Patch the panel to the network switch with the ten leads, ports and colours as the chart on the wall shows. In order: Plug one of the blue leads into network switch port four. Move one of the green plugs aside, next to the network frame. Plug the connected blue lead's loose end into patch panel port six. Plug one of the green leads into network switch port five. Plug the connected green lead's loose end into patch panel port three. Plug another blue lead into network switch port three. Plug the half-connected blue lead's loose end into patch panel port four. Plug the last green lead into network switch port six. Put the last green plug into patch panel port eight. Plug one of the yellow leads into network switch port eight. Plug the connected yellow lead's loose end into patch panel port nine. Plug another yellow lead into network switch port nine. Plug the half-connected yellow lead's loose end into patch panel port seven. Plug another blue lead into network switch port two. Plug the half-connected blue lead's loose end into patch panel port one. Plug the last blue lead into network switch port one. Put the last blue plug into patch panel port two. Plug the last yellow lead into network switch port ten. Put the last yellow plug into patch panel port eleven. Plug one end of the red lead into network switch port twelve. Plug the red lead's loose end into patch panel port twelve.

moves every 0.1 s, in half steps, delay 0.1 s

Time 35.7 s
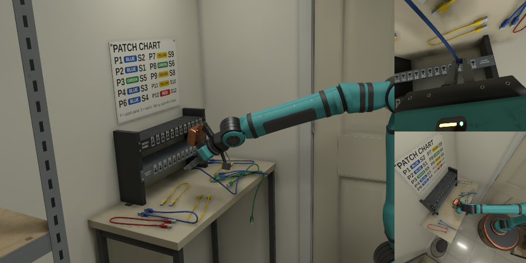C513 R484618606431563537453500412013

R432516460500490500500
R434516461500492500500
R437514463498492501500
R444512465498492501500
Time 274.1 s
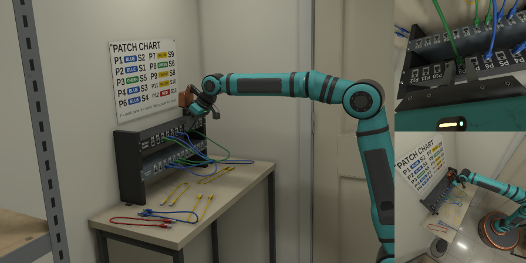C513 R487591660449581530449499414023

R582484511496562493500
R591514531492588491500
R590538545491602492500
R590552551489610492500
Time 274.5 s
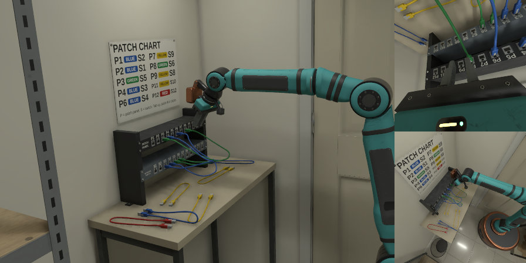C513 R499590662463583541424498435023

R590558553489614492500
R591560555488618493500
R593560555487618495500
R594560555486618498500
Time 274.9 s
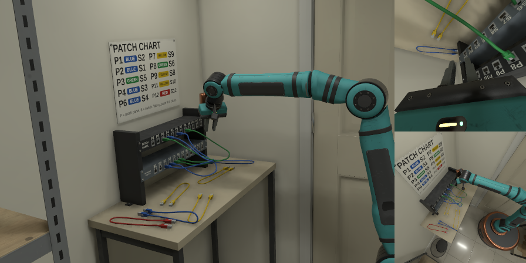C513 R513599671494588548400498491023

R589572553488614500500
R577594545490600501500
R561620535492580500500
R541640521494550501500
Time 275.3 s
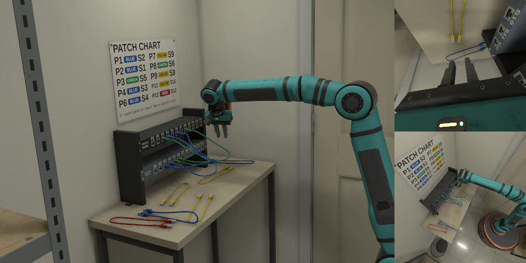C513 R526611679519591537412499548023

R522640510497526499500
R510620503
R504586499
R502550499
